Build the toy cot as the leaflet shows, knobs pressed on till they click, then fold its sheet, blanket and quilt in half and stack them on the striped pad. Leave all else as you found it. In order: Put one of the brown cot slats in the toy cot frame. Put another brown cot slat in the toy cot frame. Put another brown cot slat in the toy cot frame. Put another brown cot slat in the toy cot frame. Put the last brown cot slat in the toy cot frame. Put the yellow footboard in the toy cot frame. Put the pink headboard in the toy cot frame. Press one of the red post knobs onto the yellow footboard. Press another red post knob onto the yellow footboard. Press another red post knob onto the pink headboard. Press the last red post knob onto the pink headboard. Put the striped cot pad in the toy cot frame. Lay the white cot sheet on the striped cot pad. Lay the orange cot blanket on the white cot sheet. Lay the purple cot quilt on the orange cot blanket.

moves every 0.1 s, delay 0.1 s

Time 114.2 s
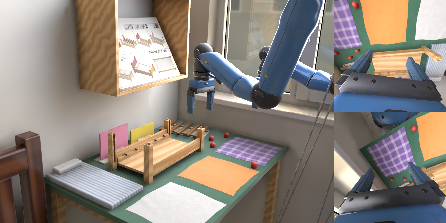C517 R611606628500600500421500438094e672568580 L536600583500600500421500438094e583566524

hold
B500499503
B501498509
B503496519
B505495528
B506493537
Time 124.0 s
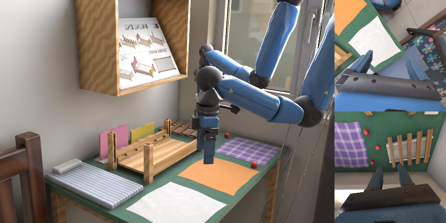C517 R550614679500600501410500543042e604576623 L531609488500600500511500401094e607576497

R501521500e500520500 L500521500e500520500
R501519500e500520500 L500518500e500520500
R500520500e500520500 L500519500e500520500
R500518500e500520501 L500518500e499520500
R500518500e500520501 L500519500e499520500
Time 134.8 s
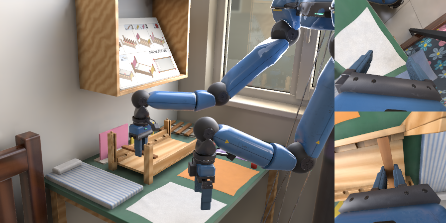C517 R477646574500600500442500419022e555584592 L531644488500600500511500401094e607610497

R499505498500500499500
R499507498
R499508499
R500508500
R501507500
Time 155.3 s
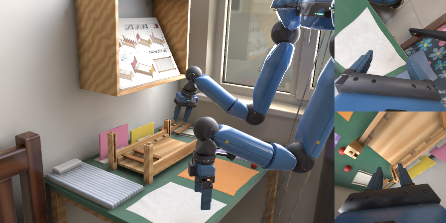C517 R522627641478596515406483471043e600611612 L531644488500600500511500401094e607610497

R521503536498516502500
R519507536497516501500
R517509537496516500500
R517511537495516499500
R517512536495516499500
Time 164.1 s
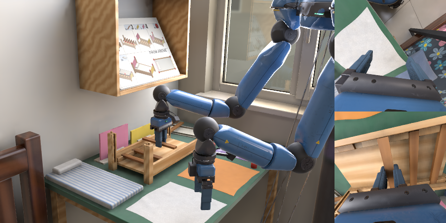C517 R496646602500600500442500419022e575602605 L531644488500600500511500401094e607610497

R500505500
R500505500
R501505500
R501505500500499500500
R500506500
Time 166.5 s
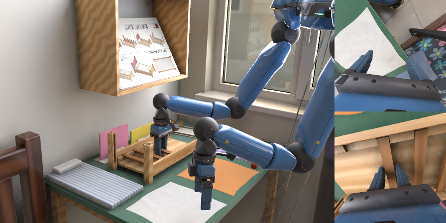C517 R496655601500600500443500418043e576602605 L531644488500600500511500401094e607610497

hold
hold
R500492500
R500484501501501501500
R501477503502502502500
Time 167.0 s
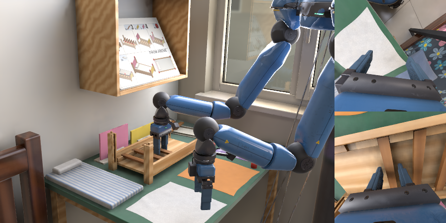C517 R496651602499600501442500418043e576602605 L531644488500600500511500401094e607610497

R504472506502502503500
R511470514503505504500
R518471523505508505500
R522475529505511506500
R522480531504513506500
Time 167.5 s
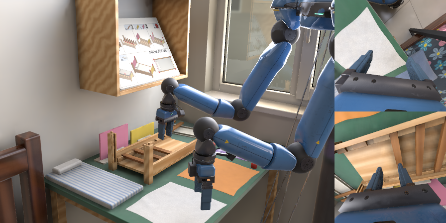C517 R504635613489599509431499428043e584606607 L531644488500600500511500401094e607610497

R521485530502514506500
R520489529501514506500
R520492528500515505500
R520493528500516505500
R519493528500516505500
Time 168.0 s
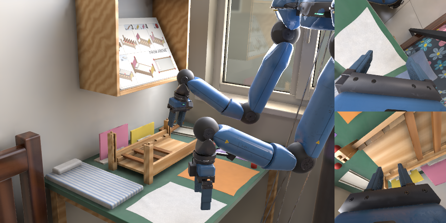C517 R514630628482598513415491448043e595610611 L531644488500600500511500401094e607610497

R519492528499515505500
R519493529499515505500
R519496530499516505500
R518501532498516503500
R517506535497516501500
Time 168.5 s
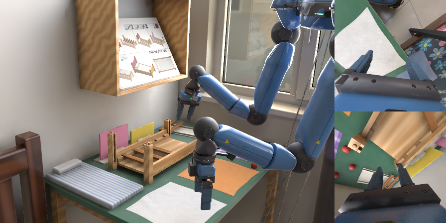C517 R524627645478596516405482476043e602612613 L531644488500600500511500401094e607610497

R516510537496516500500
R515512538496515500500
R515513538496515500500
R516514538496516499500
R516514538495516499500
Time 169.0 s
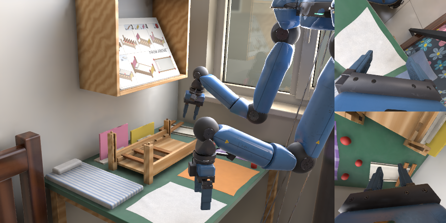C517 R532634666483598513402482507043e603611619 L531644488500600500511500401094e607610497

R515513538495516499500
R511514537496515499500
R505515534496513498500
R494517530496511497500
R482519526496508496500
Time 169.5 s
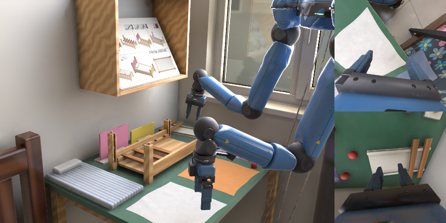C517 R534644687490599507408488536043e597608629 L531644488500600500511500401094e607610497

R472520523496506495500
R467520520496505495500
R467520517497504496500
R471518513498503497500
R478516508498502498500
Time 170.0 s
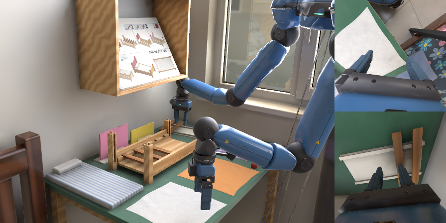C517 R519655696499600501410499544043e580596643 L531644488500600500511500401094e607610497

R485516503499500499500
R492514500
R497511499
R499506499
hold
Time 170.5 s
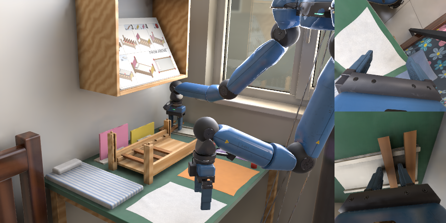C517 R515662697500600500410500544043e575591646 L531644488500600500511500401094e607610497

R500500500500500500500
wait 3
R500499500500500500497
hold
hold
R501500500500500500497
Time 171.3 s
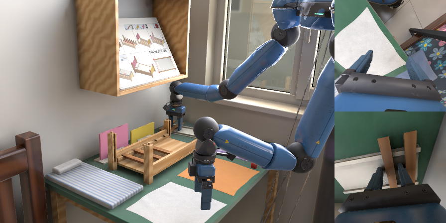C517 R515662697500600500410500544040e575591646 L531644488500600500511500401094e607610497

R501500500500500500497
hold
R500499500500500500497
hold
R500500500500500500497
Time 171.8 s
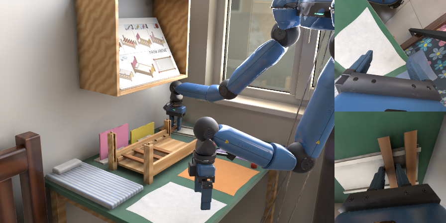C517 R515661697500600500410500544034e575591646 L531644488500600500511500401094e607610497

R500500500
R500500500500500500497
hold
R500499500500500500497
hold
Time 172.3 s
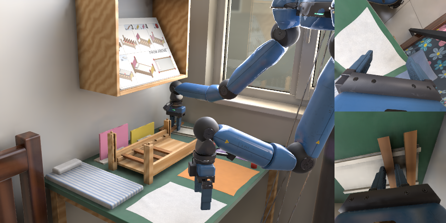C517 R515662697500600500410500544025e575591646 L531644488500600500511500401094e607610497

R500500500500500500497
hold
R500500500500500500497
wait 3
R500493500501500501500
R502486500
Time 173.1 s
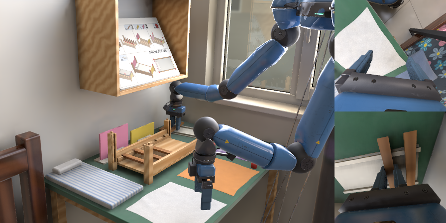C517 R515660697500600500410499544022e575592645 L531644488500600500511500401094e607610497

R509482497501499502500
R518481492502497503500
R527481486504495504500
R534481481505494505500
R536481480505493505500
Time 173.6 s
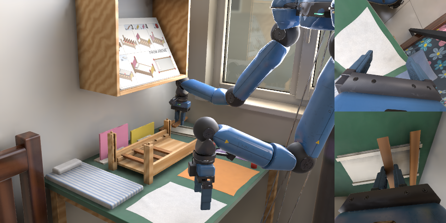C517 R524651693494600505408492539022e589603635 L531644488500600500511500401094e607610497

R534481480504492504500
R527481478504490503500
R518480477505489503500
R508479476505487502500
R502479475505485501500
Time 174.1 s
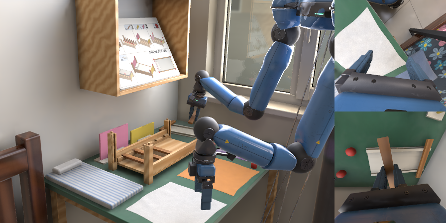C517 R538640681484598512404481521022e603611622 L531644488500600500511500401094e607610497

R499479474506484501500
R497479475506485501500
R496481476505485500500
R494485476504484500500
R490489477504484499500
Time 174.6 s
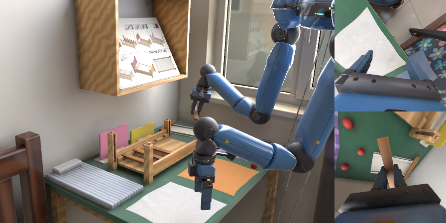C517 R537628667478596517403479489022e607612616 L531644488500600500511500401094e607610497

R487493479504484498500
R486495480503484497500
R485496480503484497500
R485496480504484497500
R486497479504484497500
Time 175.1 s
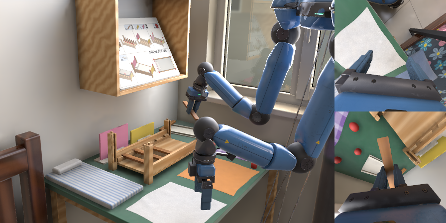C517 R530625655476596517410485458022e604612615 L531644488500600500511500401094e607610497

R485497479503484497500
R485497479503485497500
R483500476502486497500
R481504473501486496500
R479509469499487494500
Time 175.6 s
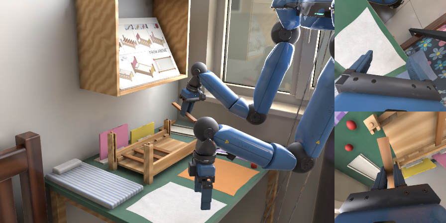C517 R522625642478596516426494433022e599611613 L531644488500600500511500401094e607610497

R477513465498489493500
R477517464497490493500
R478519465496491493500
R482522470495493492500
R487524476494496492500
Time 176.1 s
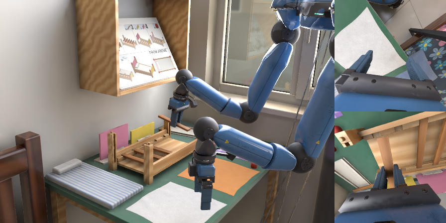C517 R510634623489599508440500420022e588608610 L531644488500600500511500401094e607610497

R491523483494499493500
R494520489495500495500
R497515495497500497500
R500511498498500499500
R501506500
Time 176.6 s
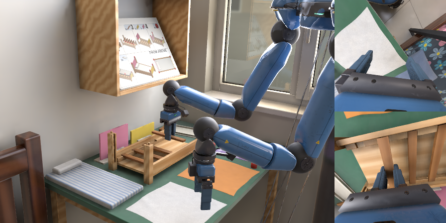C517 R506645616500600500442500419022e584606610 L531644488500600500511500401094e607610497

R501502500
R500500500
hold
hold
R500501500
R500503500
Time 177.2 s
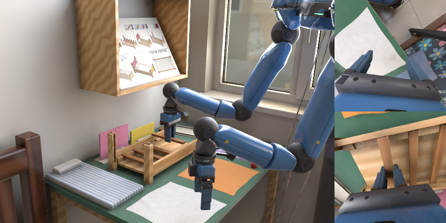C517 R506646616500600500442500419022e584606610 L531644488500600500511500401094e607610497

R500504500
R500505501
R500505501
R500505500
R500506500
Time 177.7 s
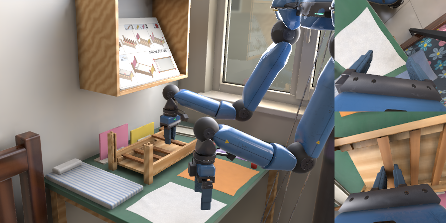C517 R506649616500600500442500419022e585606610 L531644488500600500511500401094e607610497

R500506500
R500505500
R500505500
R500505500
R500504500
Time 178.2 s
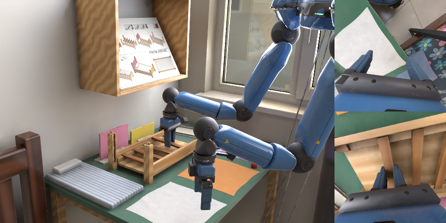C517 R506652616500600500442500419022e585607610 L531644488500600500511500401094e607610497

R500504500
R500504500
R500503500
R500503500
hold
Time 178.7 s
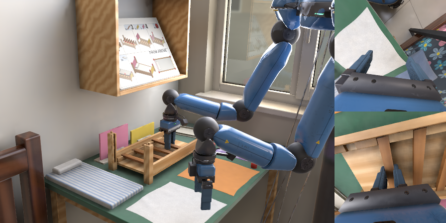C517 R506654616500600500442500419022e585607610 L531644488500600500511500401094e607610497

R500501500
R500501500
hold
hold
R500501500500500500521
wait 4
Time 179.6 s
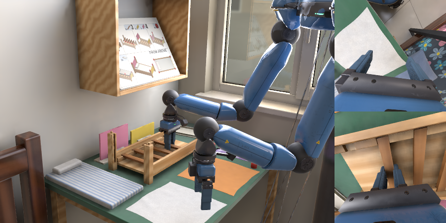C517 R506655616500600500442500419024e585607610 L531644488500600500511500401094e607610497

hold
hold
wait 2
R500498500
R500492500501500500500
R500485501501500501500
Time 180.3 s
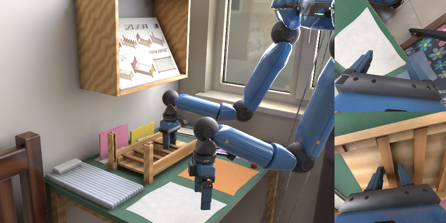C517 R506654616500600500442500419043e585607610 L531644488500600500511500401094e607610497

R501478502501501502500
R503474504502503503500
R507475510502507504500
R511480516501512505500
R513484519501515505500
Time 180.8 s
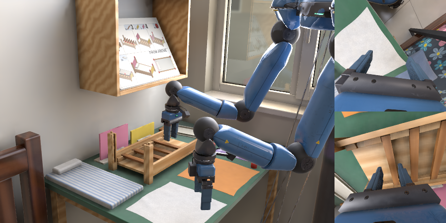C517 R508642619494600503436498424043e589608610 L531644488500600500511500401094e607610497

R514486520502515505500
R514486520502515506500
R514486520501516506500
R514486521501516506500
R514486521502516506500
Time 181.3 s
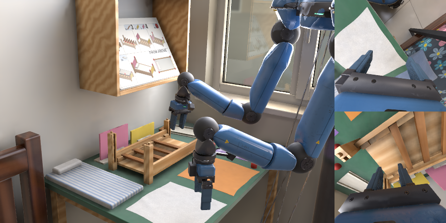C517 R516633632483598509415490449043e597610612 L531644488500600500511500401094e607610497

R514486521502516506500
R515487521501515505500
R515490523500515504500
R516495525500516503500
R517500527498516502500
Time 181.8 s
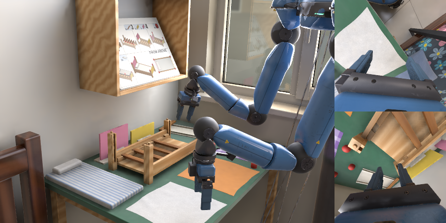C517 R524627645478596516405482476043e602612613 L531644488500600500511500401094e607610497

R517504530496516501500
R518507532496516500500
R518507532496516500500
R518507531495516500500
R517508531495516500500
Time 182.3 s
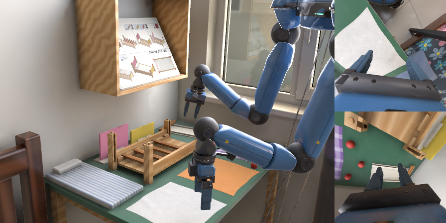C517 R534631662482597513402480508043e604612617 L531644488500600500511500401094e607610497

R516509532496516499500
R514511532496515498500
R509514532496514496500
R503515530497512494500
R500514525498509494500
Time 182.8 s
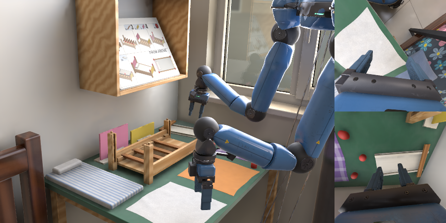C517 R539638680491599509408488536043e600609625 L531644488500600500511500401094e607610497

R500512520498507495500
R500509515499505496500
R500506510500503497500
R500503505500502499500
R500500502
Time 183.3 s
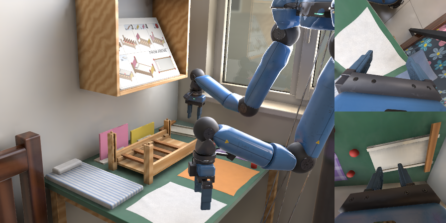C517 R539642687498600508411495544043e595607631 L531644488500600500511500401094e607610497

hold
hold
R500501500 L500500500
R500505500e500505500 L500505500e500505500
R500513499e500513500 L500513500e500513500
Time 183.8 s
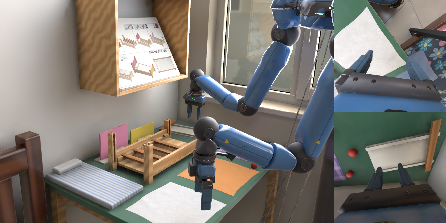C517 R539643688498600508411495545043e595608631 L531644488500600500511500401094e607611497

R500520499e500519500 L500519500e500519500
R500521500e500521500 L500521500e500521500
R500519500e500521501 L500519500e500521500
R501512500e500515501 L501513500e500515500
R501504500
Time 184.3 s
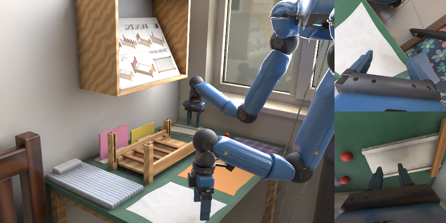C517 R539653688498600508411495545043e596618631 L531655488500600500511500401094e607621497

L500500500
R500500500
hold
hold
R495500502
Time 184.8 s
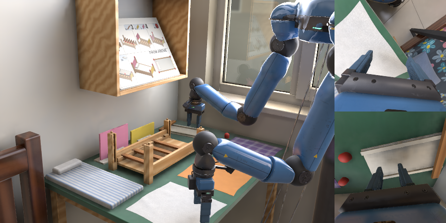C517 R539654688498600508411495545043e596618631 L531655488500600500511500401094e607621497

R490500505500500499500
R485501508
R481502511500500499500
R476502513501500499500
R472501515501500498500
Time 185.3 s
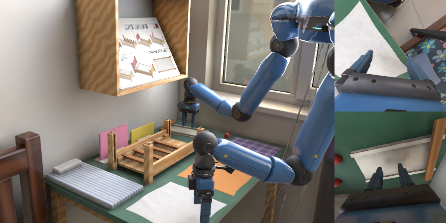C517 R528655693501600508411497545043e588614636 L531655488500600500511500401094e607621497

R470501516
R470502515500500499500
R470502515501500499500
R471501516501500499500
R473502514500500499500
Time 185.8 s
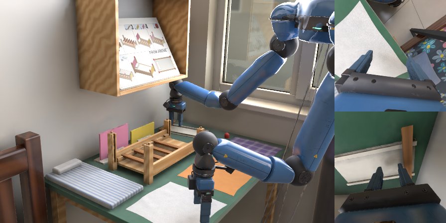C517 R511656702504600509411500545043e573601645 L531655488500600500511500401094e607621497

R477504512500500499500
R484508508
R491510504
R496510501
R499508500
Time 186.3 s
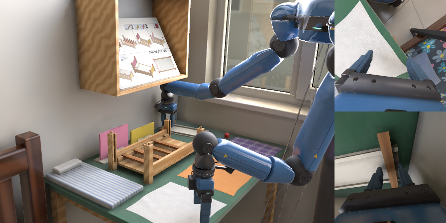C517 R504660704505599509411501545043e564590651 L531655488500600500511500401094e607621497

R500504500
hold
R500500500
hold
hold
R500499500500500500497
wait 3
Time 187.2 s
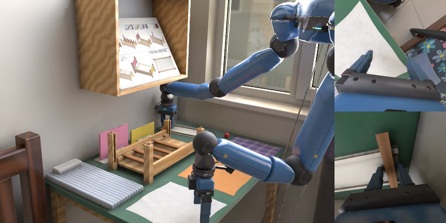C517 R504661704505599509411500545043e564590651 L531655488500600500511500401094e607621497

R501500500500500500497
hold
R500500500500500500497
hold
R500499500500500500497
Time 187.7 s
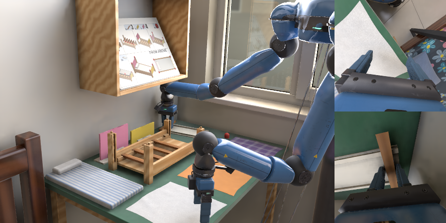C517 R504662704505599509411500545034e564590651 L531655488500600500511500401094e607621497

hold
R500500500500500500497
hold
R500500500501500500497
hold
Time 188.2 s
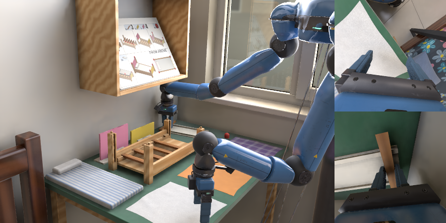C517 R504662704505599509411500545025e564590650 L531655488500600500511500401094e607621497

R500499500500500500497
hold
R501500500500500500497
hold
hold
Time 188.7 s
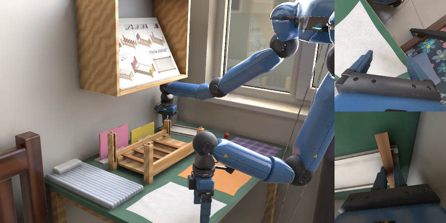C517 R504662704505599509411500545022e564591650 L531655488500600500511500401094e607621497

hold
R501493500
R503486500
R511486497501499502500
R520489492502497503500
